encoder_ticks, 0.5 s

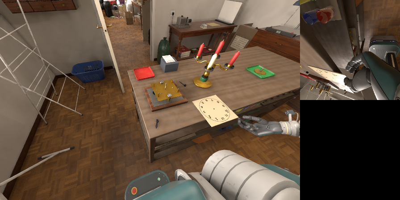R joints 131 124 -124 51 -54 101 -107, 206 -617 850, 73 68 10, 2 12 -99, 19, tips 15 30 124, 24 64 125, 6 63 125, -10 40 66, -21 39 60. Torso joints 637. Base. Head -20 50. Camera 122 -33 1354, 60 -22 -77, -34 -94 0
3544,3458,637,2624,1432,3192,834,19,15,30,124,24,64,125,6,63,125,-10,40,66,-21,39,60,637,0,0,2048,1821,2618

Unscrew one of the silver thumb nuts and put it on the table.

3421,3466,806,2782,1415,3191,903,19,15,29,124,24,64,125,6,64,126,-10,40,65,-21,39,60,636,0,0,2048,1821,2617
